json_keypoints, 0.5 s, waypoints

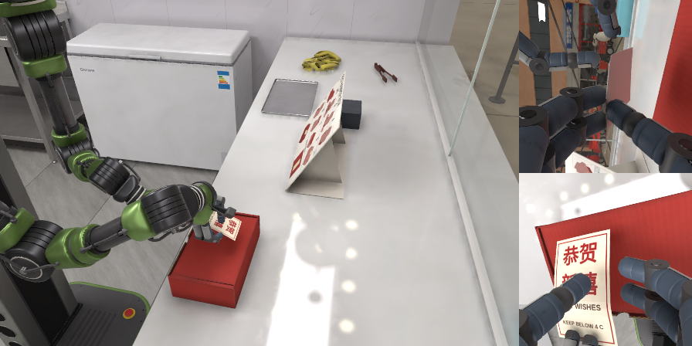R 629 -29 986, 13 38 -92, -12 -91 -40, 22, tips 0 -20 146, 12 19 146, -12 19 146. L 558 16 974, 100 0 -5, -5 1 -100, 0, tips 0 9 146, 12 -7 147, -12 -4 147. Base. Camera 894 -687 1661, -19 78 -60, 97 23 -1
{"right": {"points": [613.1, -74.3, 1095.5, 631.1, -9.6, 993.9, 626.2, -47.6, 977.4], "thumb": [0.0, -20.0, 145.8], "index": [11.5, 18.7, 146.5], "middle": [-11.5, 19.0, 146.4]}, "left": {"points": [438.5, 15.8, 980.7, 557.8, 16.2, 964.4, 558.9, 16.1, 984.4], "thumb": [0.0, 8.6, 145.6], "index": [11.5, -7.0, 146.7], "middle": [-11.5, -4.3, 147.2]}, "base": [0.0, 0.0, 0.000]}

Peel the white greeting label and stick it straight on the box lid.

{"right": {"points": [613.3, -69.6, 1095.7, 631.3, -5.3, 993.8, 626.4, -43.5, 977.4], "thumb": [0.0, -20.1, 145.8], "index": [11.5, 18.8, 146.4], "middle": [-11.5, 19.1, 146.4]}, "left": {"points": [438.9, 19.9, 980.3, 558.3, 20.1, 964.0, 559.3, 20.1, 984.0], "thumb": [0.0, 4.1, 143.7], "index": [11.5, -4.2, 145.7], "middle": [-11.5, -0.7, 145.5]}, "base": [0.6, -1.9, -0.001]}
